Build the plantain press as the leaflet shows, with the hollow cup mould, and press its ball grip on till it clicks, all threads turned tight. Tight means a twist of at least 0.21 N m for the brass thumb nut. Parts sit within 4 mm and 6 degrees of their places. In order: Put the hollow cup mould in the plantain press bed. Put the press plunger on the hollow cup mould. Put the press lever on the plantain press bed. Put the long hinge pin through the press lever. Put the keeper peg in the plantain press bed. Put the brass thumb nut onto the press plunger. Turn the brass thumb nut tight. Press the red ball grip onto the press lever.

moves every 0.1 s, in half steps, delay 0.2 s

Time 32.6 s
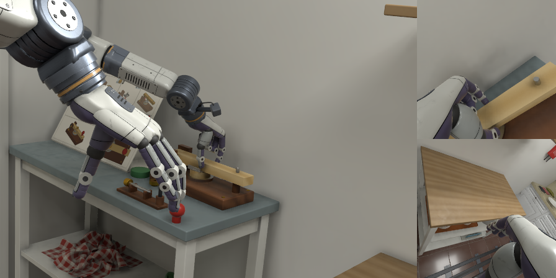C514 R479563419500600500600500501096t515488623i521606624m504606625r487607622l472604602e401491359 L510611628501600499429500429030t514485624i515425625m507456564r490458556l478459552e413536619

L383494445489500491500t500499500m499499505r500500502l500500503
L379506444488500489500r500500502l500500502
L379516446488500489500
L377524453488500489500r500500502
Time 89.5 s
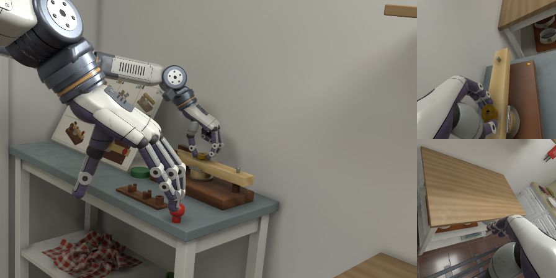C514 R479563419500600500600500501096t515488623i521606624m504606625r487607622l472604602e401491359 L505608633500600500404500527024t516472624i524433625m506434624r490459557l478458551e404547621

L500498497500538500500
hold
hold
L500498500500486500500t500487497i499506499m501505498r500499500
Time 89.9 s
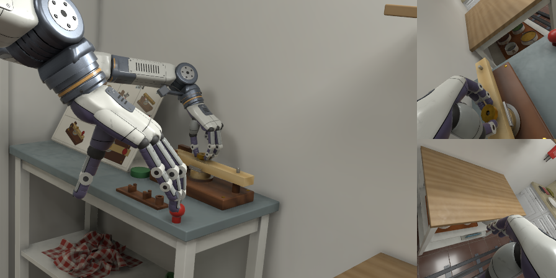C514 R479563419500600500600500501096t515488623i521606624m504606625r487607622l472604602e401491359 L505608633500600499421500561024t516472624i524433625m505434625r490458556l478458551e417549614

L500498500500472500500t500495499i500502500m500502500
L500498500501450502500t500501500i500499500m500499500r500501500e442488534
L500498500501432502500t501503500i500497500m499497500r500501500
L500500500502424499500i500497500
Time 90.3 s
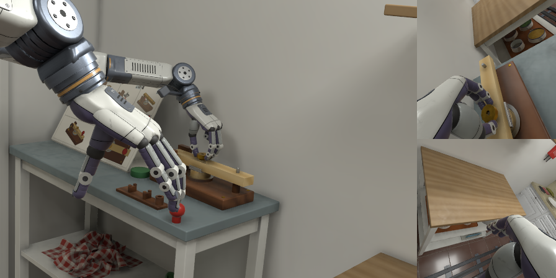C514 R479563419500600500600500501096t515488623i521606624m504606625r487607622l472604602e401491359 L505608633499600500414500550025t515473624i524433625m506433625r490457556l478458551e413549616

L502500499500428497500
L502500499499430498500i500501500
L502500499499428498500t500501500i500501500m500499500r500500501l500500501
L503500500500426500500t500502500i500499500m501498500r500500503l500502504e497516497
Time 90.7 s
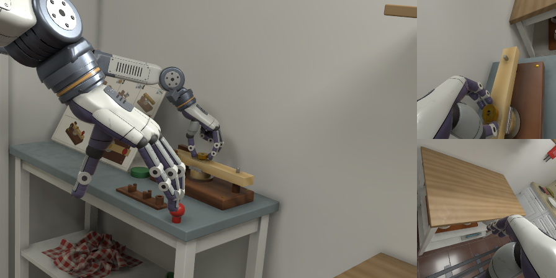C514 R479563419500600500600500501096t515488623i521606624m504606625r487607622l472604602e401491359 L505608633500600500400500500031t516475624i524430625m505431625r490458556l478458551e402545622

L501500502500418500500i500499500r500500503l500501503e508538488
L500502503500412500500t500501500r500500503l500500502
L500500503500400500500l501500501
L501500502501388502500r500500502l500500502
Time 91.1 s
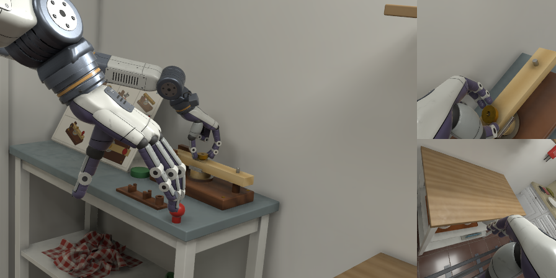C514 R479563419500600500600500501096t515488623i521606624m504606625r487607622l472604602e401491359 L505608633500600499415500447033t516477624i524430625m506429625r490458559l478459554e401547622

L500500500500380503500i500499500r500500502
L500502500500378503500r500500502l500500502
L499502498500388503500r500500502e600508423
L499502496500398503500
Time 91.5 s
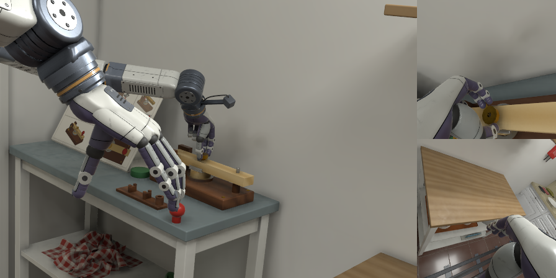C514 R479563419500600500600500501096t515488623i521606624m504606625r487607622l472604602e401491359 L505608634501600499480499402035t515478624i524429625m506429625r490458562l478459556e413554614

L497500497500414503500r500500502l500500501
L497502497500450503500r500501501
Lr500501501
L497500500r500501501l501501501
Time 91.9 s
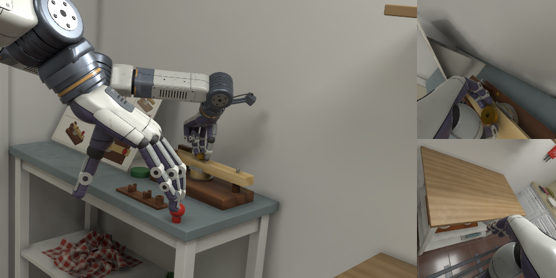C514 R479563419500600500600500501096t515488623i521606624m504606625r487607622l472604602e401491359 L505608633501600500545499411034t515478624i524429625m506429625r490459564l478459557e433554599

Lt500501500
Lt500493500i500507500m500508500r500500502l501501502
L499502498501504502500t500498500i499500500m500501500r500500501
L499502498501510502500t500492499i499502500m500502499r500500499l501500500
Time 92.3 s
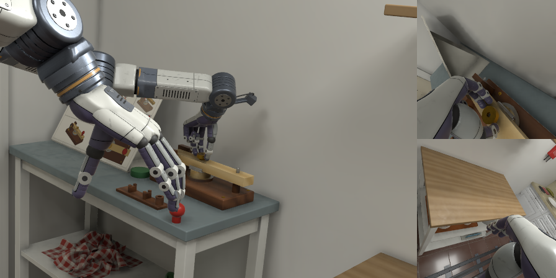C514 R479563419500600500600500501096t515488623i521606624m504606625r487607622l472604602e401491359 L505608634500600500547500412035t515478624i524429625m506429625r490460565l478460558e435554597

L498502501500516500500t501487497i499503499m500502498r500500497l500500497
L500502503500530500500t501484496i499506499m500505498r500500497l501500497
L498500504500566500500m500505498r500500497e436504561
L500500503497598500500t500485496i500509498m500508498r500500497l501499498
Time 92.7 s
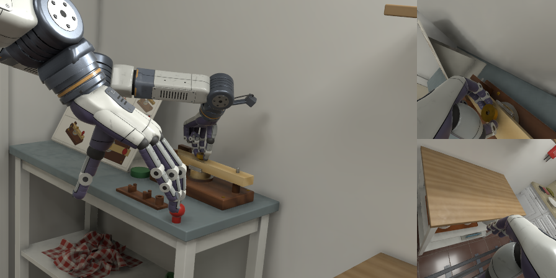C514 R479563419500600500600500501096t515488623i521606624m504606625r487607622l472604602e401491359 L505608633500600500539500408025t516472624i523432625m506432624r490460564l479460557e433555598

L498500501497614500500i500509498l500500498
L500500500499618498500t500485496r500500497l500500498
L500500497499622498500l500500498
L500500497499618498500r500499497l500499498e426462549
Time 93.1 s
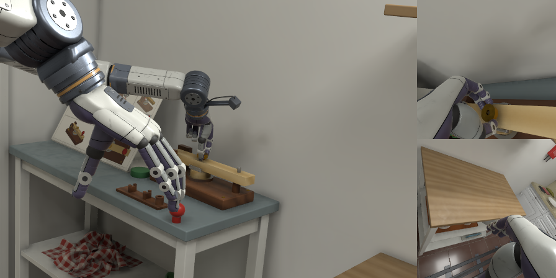C514 R479563419500600500600500501096t515488623i521606624m504606625r487607622l472604602e401491359 L505608634499600500471500404024t516472624i524433625m506433624r490460561l479460555e417554612

L502500499499602498500
L502500499499586498500
L502500499499578498500r500499498l500499498e487484509
L500500500499576498500
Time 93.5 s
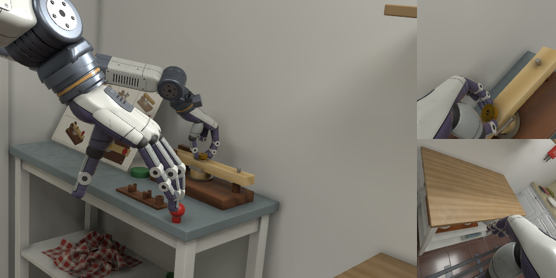C514 R479563419500600500600500501096t515488623i521606624m504606625r487607622l472604602e401491359 L505608633499600500412499453024t516472624i524433625m506433624r490459558l479459552e402548622

L500500500499574498500
L502500499499574498500r499498499
L502500499500576500500
L500500500500582500500
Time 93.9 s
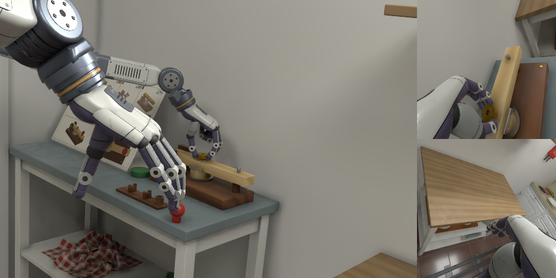C514 R479563419500600500600500501096t515488623i521606624m504606625r487607622l472604602e401491359 L505608633499600500400499506024t516472624i524433625m506433624r490458556l478458551e401547622

L499500498500580500500
L500500497500556500500
L500500497500524500500
L499500498
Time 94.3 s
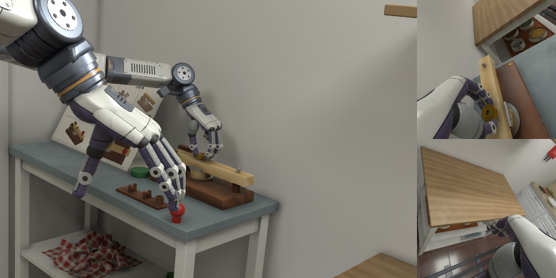C514 R479563419500600500600500501096t515488623i521606624m504606625r487607622l472604602e401491359 L505608633500600500418500557024t516472624i524433625m506434624r490457556l478458551e413550616

hold
hold
hold
L500500500500486500500t500487496i499506498m500505498
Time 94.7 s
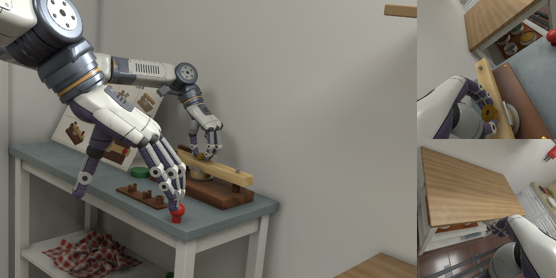C514 R479563419500600500600500501096t515488623i521606624m504606625r487607622l472604602e401491359 L505608633500600500421500562024t516472624i524433625m506434624r490457556l478458551e417550614

L500498500500472500500t500495499i500502500m500502500
L500498500500450500500t500501500i500499500m500499500
L500498500500432500500t501503500i500497500m500497500
L500498500502426499500t501503500i500496500m500497500e440478534
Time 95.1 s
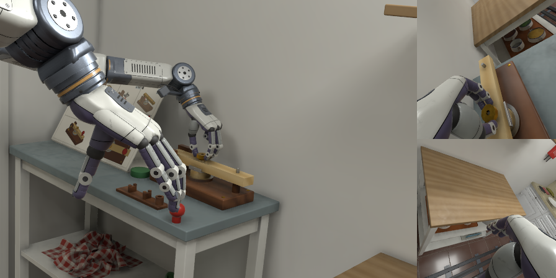C514 R479563419500600500600500501096t515488623i521606624m504606625r487607622l472604602e401491359 L505608633499600500413499550025t515473624i524433625m506433625r490457556l478458551e413551616

L502498499502426499500
L500500497499426498500i500499500
L502500499499426498500t500502500m500499500r500501502l500501501
L500500500500424500500t499502500r500502506l500502505
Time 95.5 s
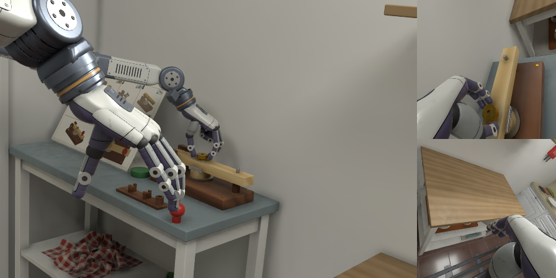C514 R479563419500600500600500501096t515488623i521606624m504606625r487607622l472604602e401491359 L505608633499600501400499500032t516476624i524429625m506430625r490457556l478458551e402547622

L501500502500418500500i500499500m500499500r500501504l500501504
L501500502500414500500r500501506l501501506
L500500500500402500500r500501505
L501500502500390500500l501501504
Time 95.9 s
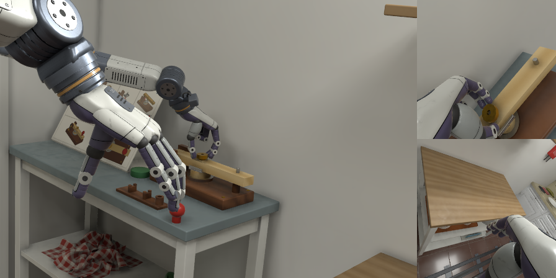C514 R479563419500600500600500501096t515488623i521606624m504606625r487607622l472604602e401491359 L504608633500600500416499446034t515478624i524429625m506429625r490458560l478460555e401546623

L501500502500380500500
L500500500501378502500m500499500r500500501
L500502497500386503500
L499502496500394503500
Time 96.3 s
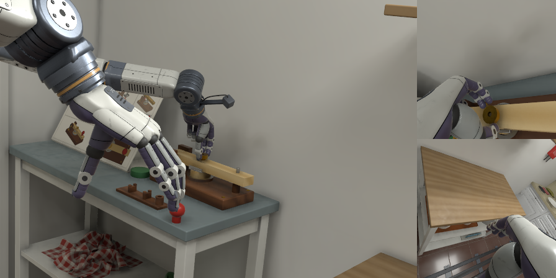C514 R479563419500600500600500501096t515488623i521606624m504606625r487607622l472604602e401491359 L505608634501600499480500402035t515478624i524428625m506429625r490460565l479461559e413553615

L497500497500416503500
L496500495500456503500
L496502498500486503500
hold
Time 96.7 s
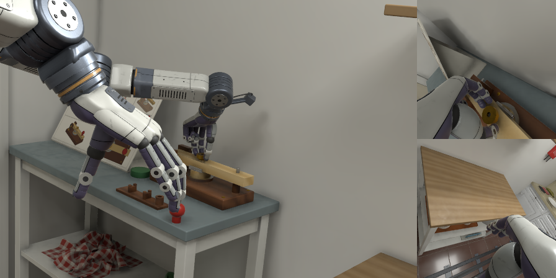C514 R479563419500600500600500501096t515488623i521606624m504606625r487607622l472604602e401491359 L505608633501600500545500411036t515478624i524428625m506428625r490460566l479461560e432554599

hold
L502502499498504501500t500490500i500510500m500510500
L502502499498508501500t500489500i500511500m500511500e495494510
L500502500500514500500t500499500i500498500m500498500
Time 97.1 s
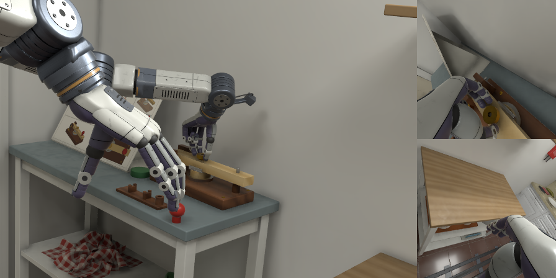C514 R479563419500600500600500501096t515488623i521606624m504606625r487607622l472604602e401491359 L504608633500600500547500412035t515478624i524428625m506428625r490460566l479461560e434554597

L498502501500526500500t501495498i499498499m500497499r500500499l500500499
L500502503500558500500t501488496i499502498m500501498r500500497l501500497
L501500504500592500500t501484495i499506498m500505498
L500500503499612498500t501487496m500505498r500500497l501499497
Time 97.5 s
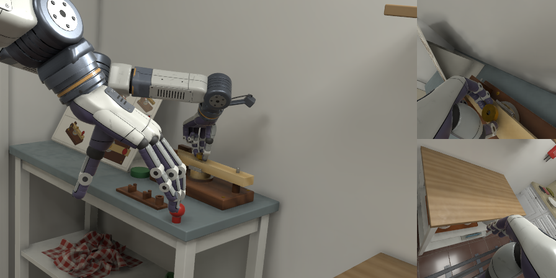C514 R479563419500600500600500501096t515488623i521606624m504606625r487607622l472604602e401491359 L505608633499600500532500405027t515473624i524431625m506431625r490460565l479461559e431554600

L498498501499618498500t501485496i499509498m500508498r500500497l501500497
L500498500499620498500m500507498l500500498e409466563
L502498499499620498500t500486496r500500497l500500498
L502498499499606498500t500485496l500500498e445464535
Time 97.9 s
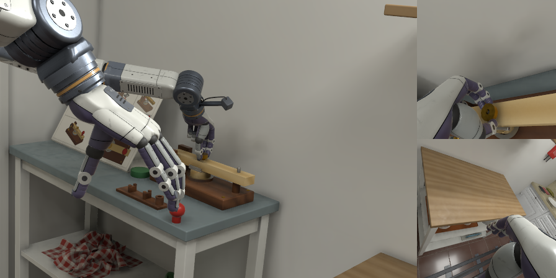C514 R479563419500600500600500501096t515488623i521606624m504606625r487607622l472604602e401491359 L504608633499600500455500411024t516471623i524432625m506433624r490460561l479461555e413553615

L502498499499590498500r500499497l500499498
L502498499499582498500
L502498499499578498500
L503498500499574498500r500499499l500499499
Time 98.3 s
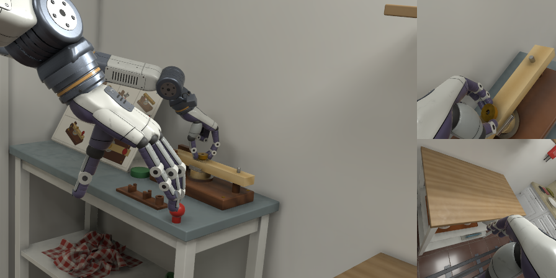C514 R479563419500600500600500501096t515488623i521606624m504606625r487607622l472604602e401491359 L504608633499600500407499463024t516471624i524432625m506433624r490459558l479460553e401546623

L503498500499572498500
L502498499499576498500
L500500500500582500500r499499499l500499499
L500500500500584500500
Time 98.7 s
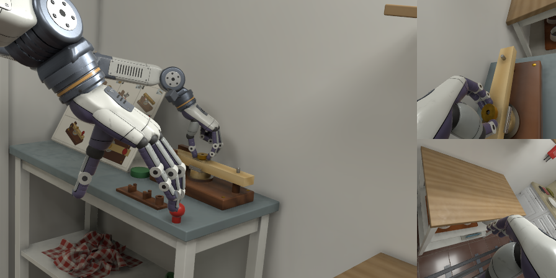C514 R479563419500600500600500501096t515488623i521606624m504606625r487607622l472604602e401491359 L505608633499600500401499516024t516472624i524433625m506433624r490458557l478459552e402547622

L500498497499560498500
L500498497499528498500
hold
hold
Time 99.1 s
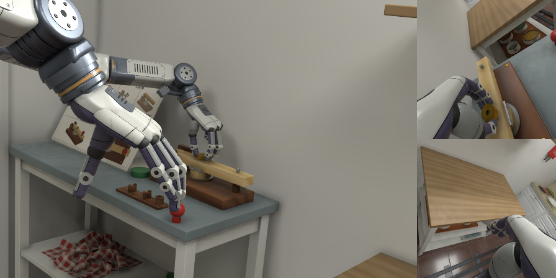C514 R479563419500600500600500501096t515488623i521606624m504606625r487607622l472604602e401491359 L505608633500600499420500560024t516472624i524433625m506433624r489457556l478458551e415550614

Lt499489497i499505499m500503499
Lt499490497
Lt499491497i500505499
L502498499501492502500t500496499i500502500m500501500
L500496500501478502500t501500500i500499500m500499500
